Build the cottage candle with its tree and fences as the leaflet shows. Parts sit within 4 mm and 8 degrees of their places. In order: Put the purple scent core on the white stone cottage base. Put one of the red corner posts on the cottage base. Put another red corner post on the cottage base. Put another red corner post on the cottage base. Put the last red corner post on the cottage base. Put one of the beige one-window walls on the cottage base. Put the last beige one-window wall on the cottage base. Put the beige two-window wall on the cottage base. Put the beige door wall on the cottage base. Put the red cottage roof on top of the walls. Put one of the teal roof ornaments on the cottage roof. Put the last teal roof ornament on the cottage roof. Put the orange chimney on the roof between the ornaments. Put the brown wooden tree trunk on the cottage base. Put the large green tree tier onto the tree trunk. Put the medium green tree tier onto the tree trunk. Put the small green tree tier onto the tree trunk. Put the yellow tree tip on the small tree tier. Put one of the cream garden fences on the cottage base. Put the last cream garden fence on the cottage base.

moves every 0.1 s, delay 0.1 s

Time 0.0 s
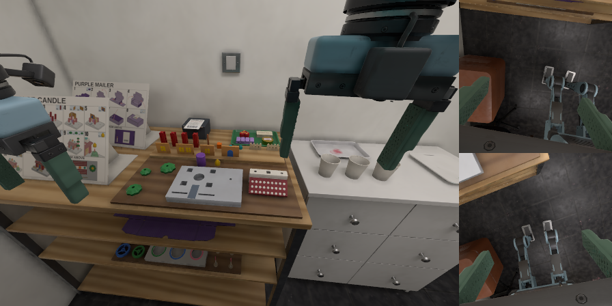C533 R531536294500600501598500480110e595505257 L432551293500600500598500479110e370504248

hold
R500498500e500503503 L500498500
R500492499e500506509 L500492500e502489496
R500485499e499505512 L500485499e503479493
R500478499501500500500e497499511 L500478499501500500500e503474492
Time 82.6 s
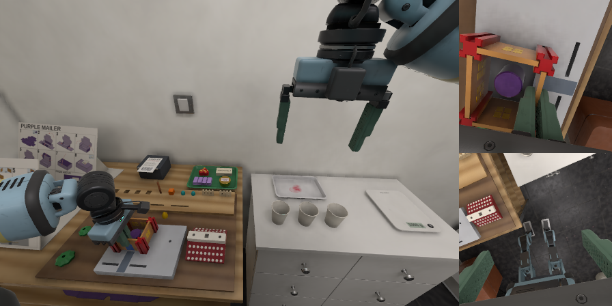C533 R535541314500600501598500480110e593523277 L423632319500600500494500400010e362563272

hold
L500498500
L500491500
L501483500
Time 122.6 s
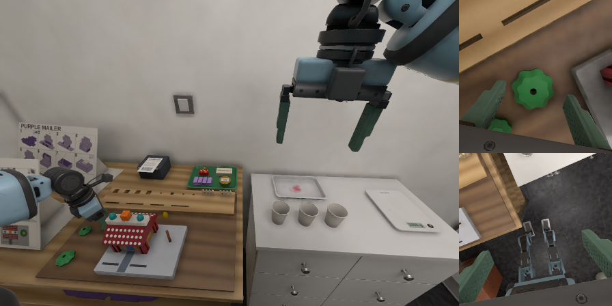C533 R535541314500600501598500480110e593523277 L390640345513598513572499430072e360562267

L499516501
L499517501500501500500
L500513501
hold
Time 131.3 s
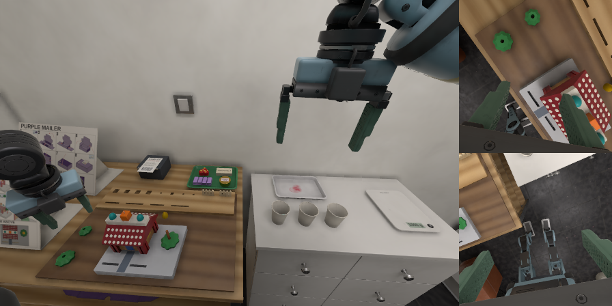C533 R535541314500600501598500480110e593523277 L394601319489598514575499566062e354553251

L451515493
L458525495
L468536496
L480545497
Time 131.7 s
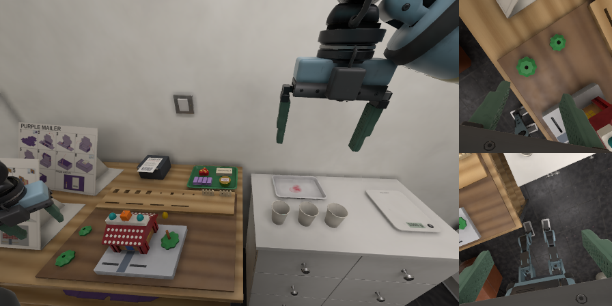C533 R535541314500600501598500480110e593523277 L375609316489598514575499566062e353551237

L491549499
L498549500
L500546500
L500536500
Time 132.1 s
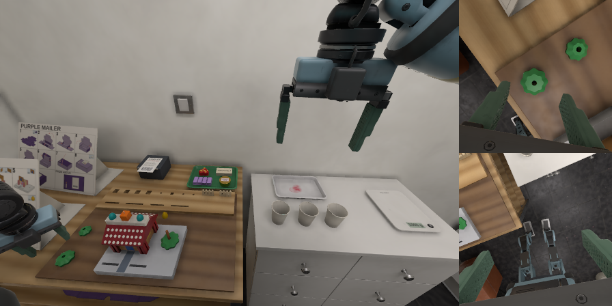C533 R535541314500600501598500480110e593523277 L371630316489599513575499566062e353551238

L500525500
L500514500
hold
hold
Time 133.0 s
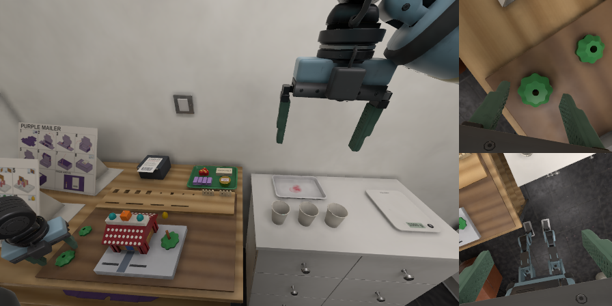C533 R535541314500600501598500480110e593523277 L371641316489598514575499566062e353553243

L500513500
L500506500
L500502500
hold
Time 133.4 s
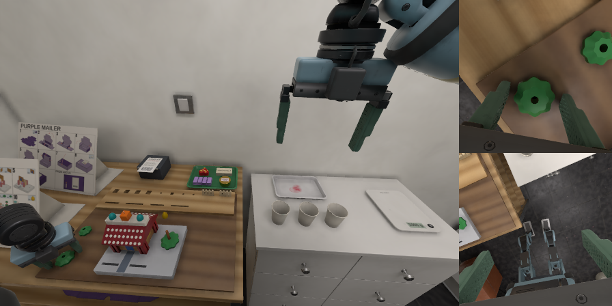C533 R535541314500600501598500480110e593523277 L372647316489598514576500565062e353554246

L500500500500500500478
L500500500
hold
hold
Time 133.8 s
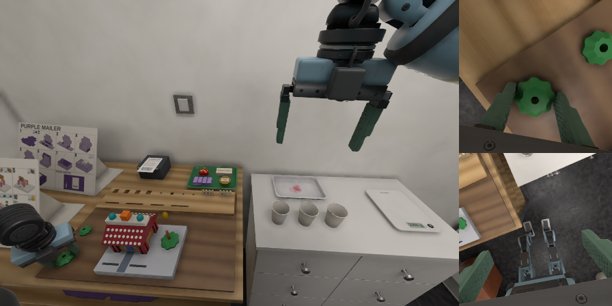C533 R535541314500600501598500480110e593523277 L372647316489598514576500565046e353554246

hold
L500500500500500500494
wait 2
L500490500500499500500
L500478499500498500500e498497488
L501463499500496500500e498497484
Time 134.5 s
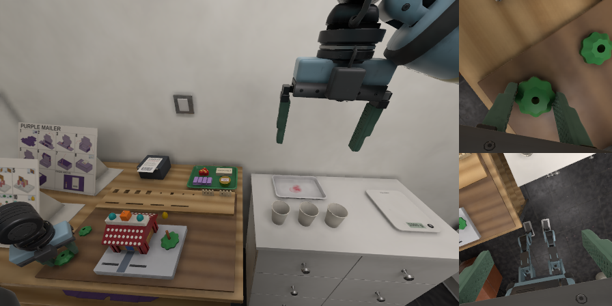C533 R535541314500600501598500480110e593523277 L371644316488598514575500566045e353553245

L501453500500494500500e498496483
L502449499500493499500
L505448500500494499500
L515452501499494500500
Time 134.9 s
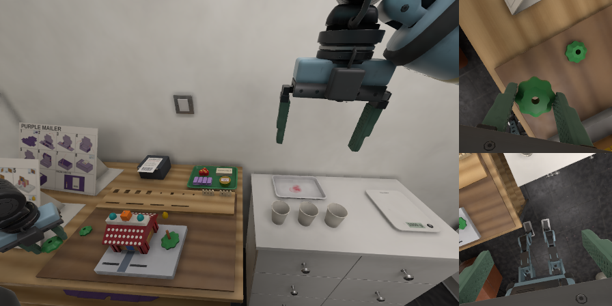C533 R535542314500600501598500480110e593523277 L372624316488598513569499572045e353552238

L526457504499494500500
L537466506500493500500
L543475507500493500500
L548483507499494500500
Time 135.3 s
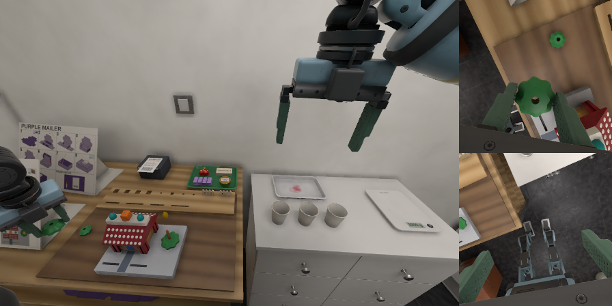C533 R535542314500600501598500480110e593523277 L384607318486598512562499579045e353552242

L550489507499494500500
L552493508500494500500
L552494508500494500500
L552494508500494500500
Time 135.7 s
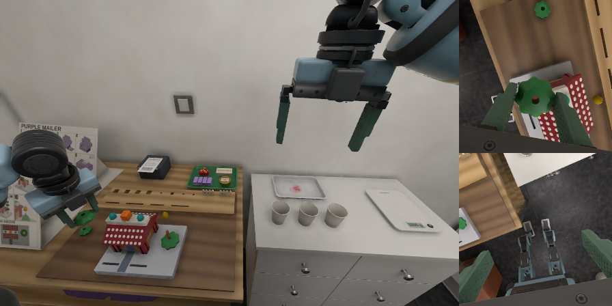C533 R535542314500600501598500480110e593523277 L406602321485598510555500584045e357555260

L551495507500494500500e525504548
L552497507500493500500e528501547
L551499508500493500500
L551505508500494499500
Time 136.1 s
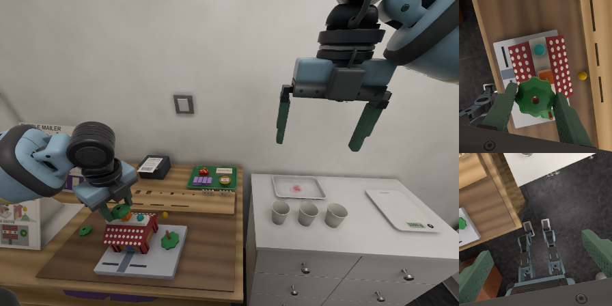C533 R535541314500600501598500480110e593523277 L428600324484598508546500589045e367557281

L548513507500494499500
L540527506500494500500
L530537505501494500500
L517542502501494500500
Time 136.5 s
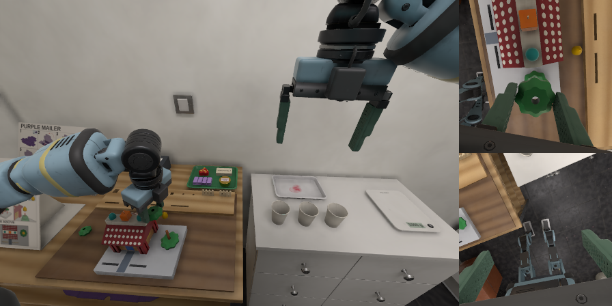C533 R535541314500600501598500480110e593523277 L447608326484598506538500593045e381561297

L507540501500495499500
L501531500500497499500e501510499
L499520500
L499509500500499500500
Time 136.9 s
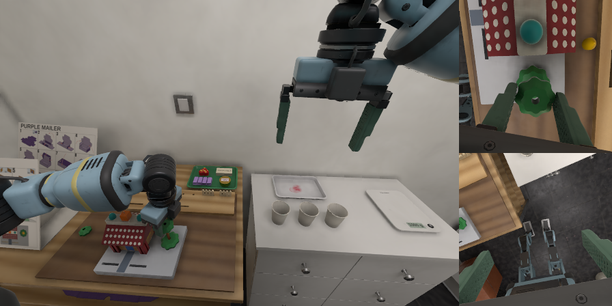C533 R535541314500600501598500480110e593523277 L450623327484599506532500595045e386568299

hold
L500500500
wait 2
L500502499500501501500
L500504499500502501500
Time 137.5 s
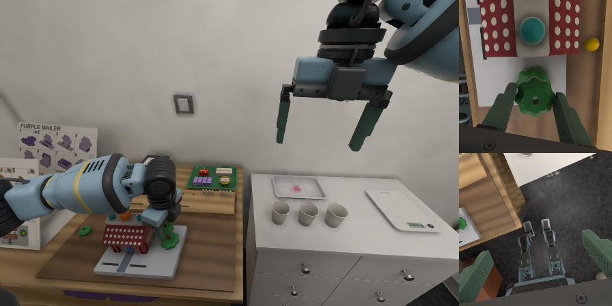C533 R535541314500600501598500480110e593523277 L450625327484599505531500595045e385569299

L500505499
L500505500
L500506500
L500506500
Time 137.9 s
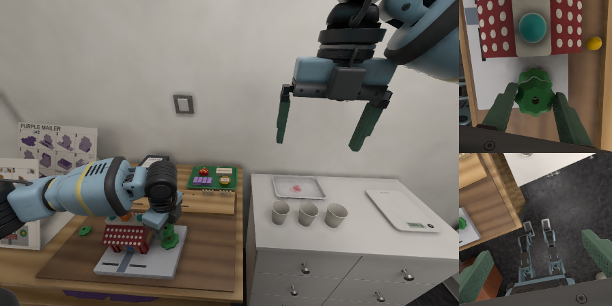C533 R535541314500600501598500480110e593523277 L450627326483598506533500594045e386570299

L500504500
hold
hold
hold
L500508500
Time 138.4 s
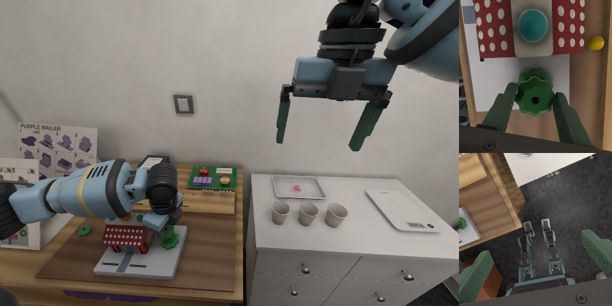C533 R535541314500600501598500480110e593523277 L450628326483598506533500595045e386570299

L500515500
L500518500
L500516500
L500513500
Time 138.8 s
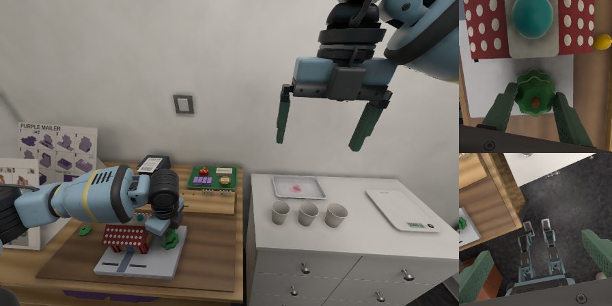C533 R535541314500600501598500480110e593523277 L450635326483598505533500595045e386573298

L500508500
L500504500
hold
hold
hold
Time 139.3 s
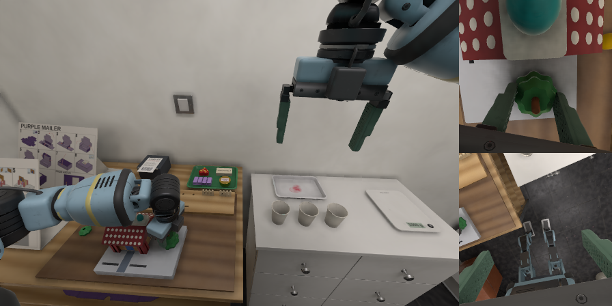C533 R535541314500600501598500480110e593523277 L450637327483598506533500595045e386574298

L500501500500500500517
hold
hold
hold
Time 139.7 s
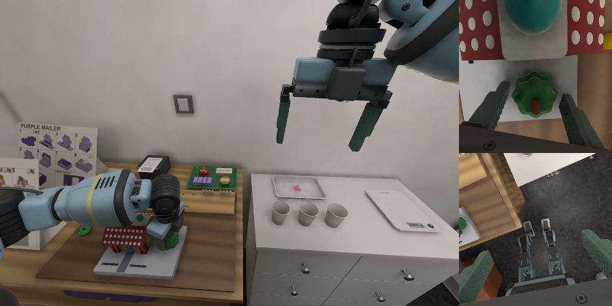C533 R535541314500600501598500480110e593523277 L450637326483598506533500595062e386574298

L500494500
L500485500
L500471500500500499500
L501458499500500498500e496480501
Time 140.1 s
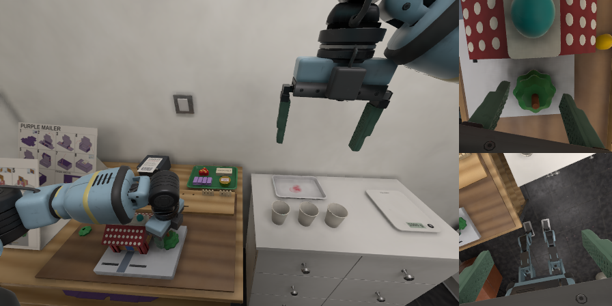C533 R535541314500600501598500480110e593523277 L450633326484598506533500595062e386573298

L499450499499501498500e494476500
L494447500499501498500e493477498
L484453502499500498500e486480492
L470461505499500498500
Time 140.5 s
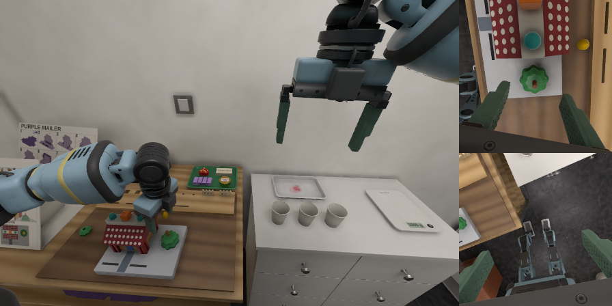C533 R535542314500600501598500480110e593523277 L447609327487599505533499594062e382562297

L458473506499500498490
L450484507499500498500
L447494508499500498500
L446501508499501498500
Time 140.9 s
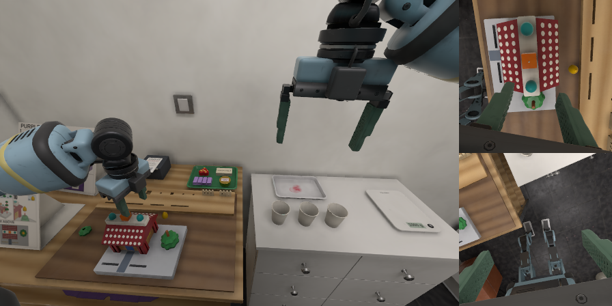C533 R535541314500600501598500480110e593523277 L430601329490599504534500594052e372559288

L447504508499501498500
L447505508
L446505508500500498500
L446505508500500498500
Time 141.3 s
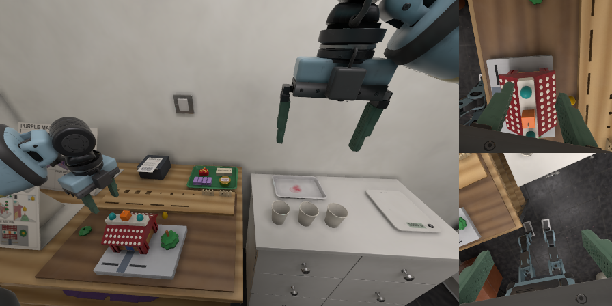C533 R535541314500600501598500480110e593523277 L404603333493600503535500594052e361557270

L447508508500500498500
L448512508499501498500
L451519508
L456527507500500499500
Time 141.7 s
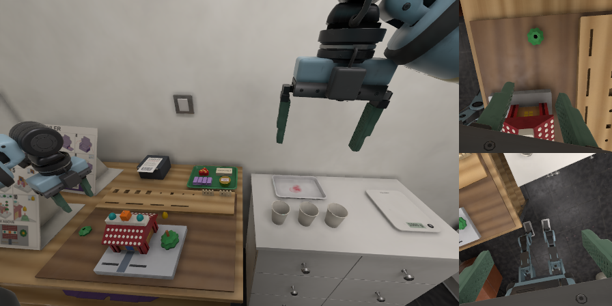C533 R535541314500600501598500480110e593523277 L384607336496600502535500594052e358556264

L465537506500500499500
L477546504500501498500
L488550502
L496548501500500499500
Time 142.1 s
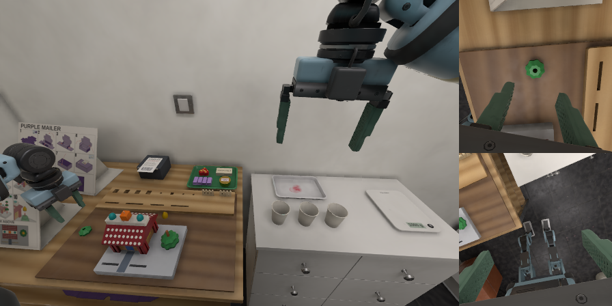C533 R535541314500600501598500480110e593523277 L371625338499600501536499593052e357558262

L500539501500500499500
L501527501
L501515500
L500506500500500500500
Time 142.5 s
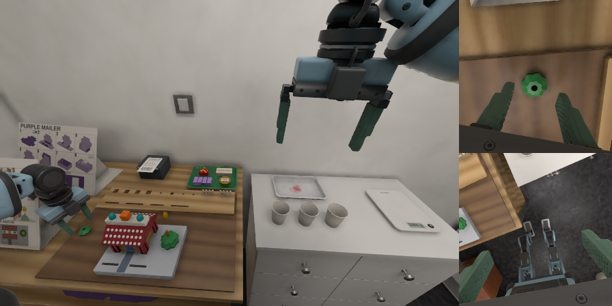C533 R535541314500600501598500480110e593523277 L371639339500600501536499593052e359561265

hold
hold
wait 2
L500508499
L501517499e502501505
